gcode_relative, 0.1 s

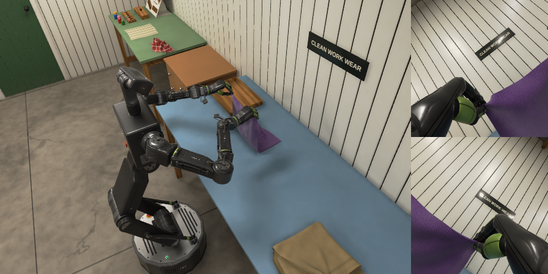R 616 -135 315, 75 13 -64, 64 10 77, 0, tips 14 40 124, 22 49 125, 3 49 125, -13 47 122, -28 49 110. L 623 127 313, 75 -13 -65, -63 14 -76, 0, tips 17 -38 124, 21 -50 125, 5 -44 124, -13 -47 122, -28 -49 109. Base. Camera -128 -1300 1419, 27 69 -67, 90 -43 -9

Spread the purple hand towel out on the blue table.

G4 P0
